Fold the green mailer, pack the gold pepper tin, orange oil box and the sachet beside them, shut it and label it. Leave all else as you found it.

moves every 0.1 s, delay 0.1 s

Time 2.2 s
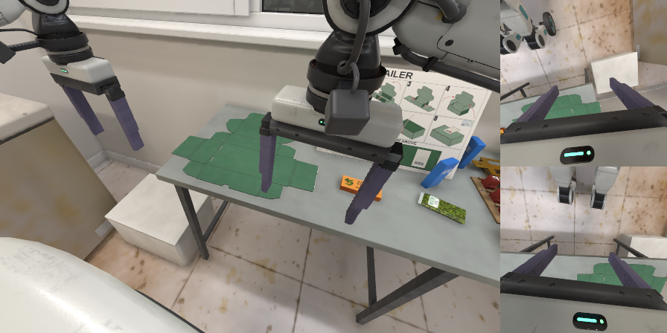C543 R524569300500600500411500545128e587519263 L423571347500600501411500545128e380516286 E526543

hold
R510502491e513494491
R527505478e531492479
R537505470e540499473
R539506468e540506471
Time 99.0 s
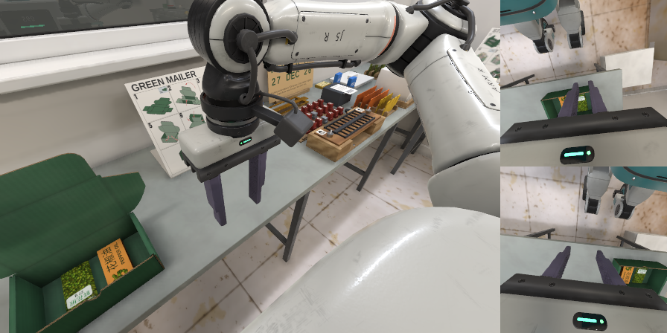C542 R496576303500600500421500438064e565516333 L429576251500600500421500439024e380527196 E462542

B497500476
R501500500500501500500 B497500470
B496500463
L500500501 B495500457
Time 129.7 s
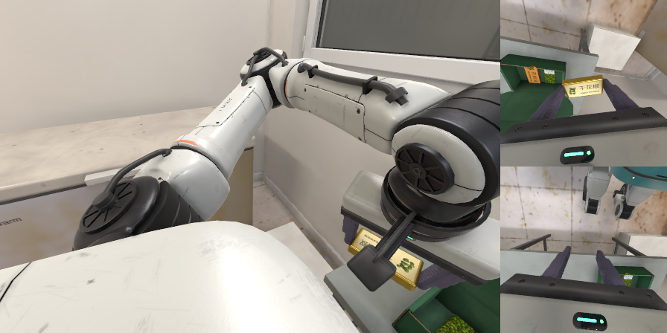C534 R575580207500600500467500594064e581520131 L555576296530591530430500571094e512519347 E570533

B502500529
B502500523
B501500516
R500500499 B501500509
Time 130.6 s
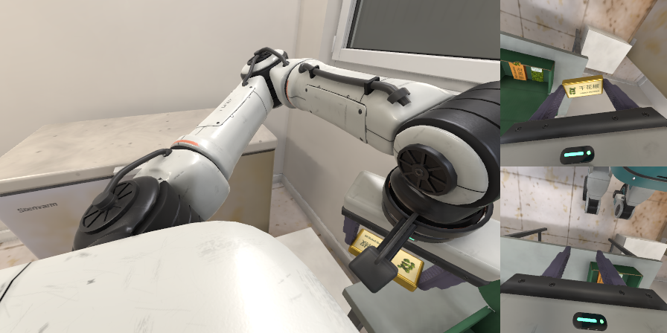C534 R575580207500600500467500594064e583520133 L556576296530591530430500571094e510519347 E570533

E478506
E449513
E416520
E387527
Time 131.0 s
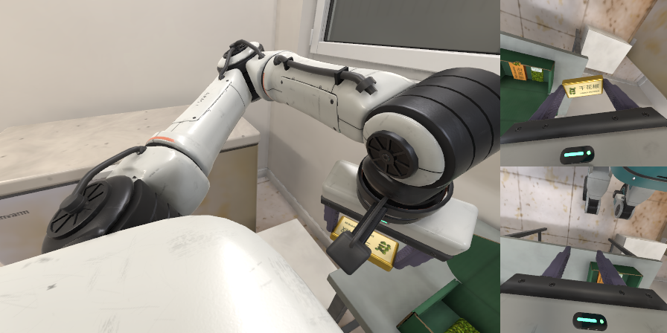C535 R577579217500600500455500589064e594519144 L546576303526591533421500561094e494518347 E563535

E367532
E356535
E357535
E370532
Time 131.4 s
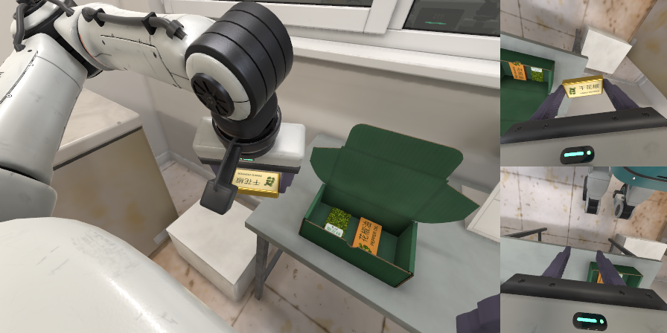C543 R569576261500600500413500550064e624516210 L497572316504591542400500508094e429515325 E530543

E394526
E426518
E459510
hold
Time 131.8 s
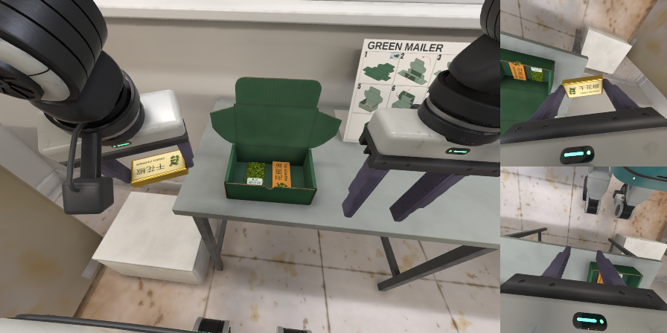C550 R548574288500600500400500507064e619513266 L459570307485591540407500464094e394512285 E504549

hold
hold
hold
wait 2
R512503519500507500500 L519507510500504500500
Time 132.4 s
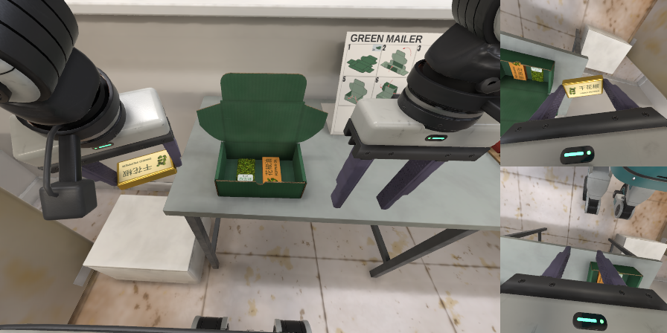C550 R546573290500600500400500504064e618513270 L456570305483591539408500461094e392512281 E502550

R523507537500514500500 L537514520500508500500
R528509544500516500500 L544517524500509500500
R528508544500517500500 L544516524500509499500
R527508544501517500500e501504500 L543516524501510499500
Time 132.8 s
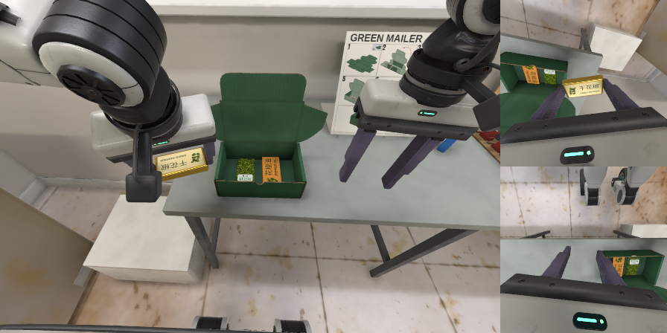C550 R555576305500600499403500523064e620517269 L471575313487591540404499471094e402513290 E502550

R528509544501517500500 L543516524501510500500
R528508544501516499500 L544516523501510499500e533506514
R526507541501515499500 L544516523501510499500
R516504525501510500500 L543516524501509499500
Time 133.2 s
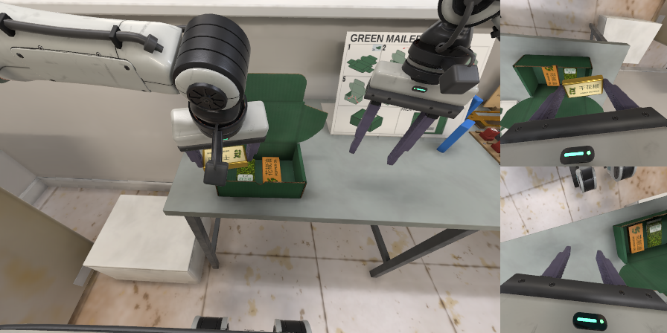C550 R567580325500600499412500547064e619519271 L490583324493591542401499485094e418517298 E502550

L543516524500509499500
R500500501 L544515523500510499500
L541514522501509499500
L525509514501506499500
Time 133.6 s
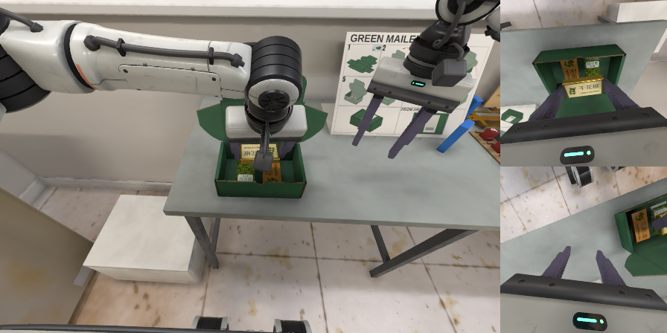C550 R570581329500600500415500552064e619520272 L510590334499591541400499499094e433522302 E502550

hold
hold
R500499500 L500500500
L501503500e503499500
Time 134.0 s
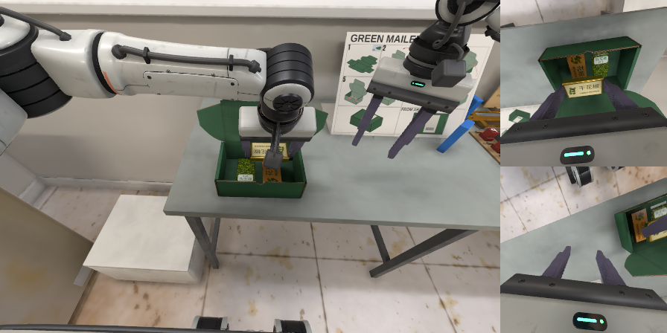C550 R570581329500600500415500552064e619520272 L514591336501591542400500502094e438524303 E502550

L500521500e502507501
L500538500500501500500e501517502
L500539500
L500529499
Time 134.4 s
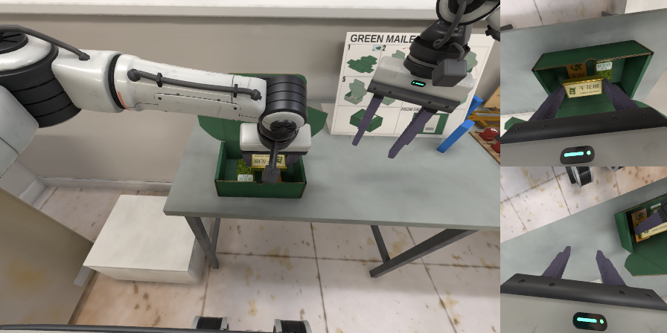C550 R570581329500600500415500552064e619520272 L514603336501591542400500503094e439528303 E502550

L500516499
hold
hold
R500500500500500500468 L500500500500501500513
hold
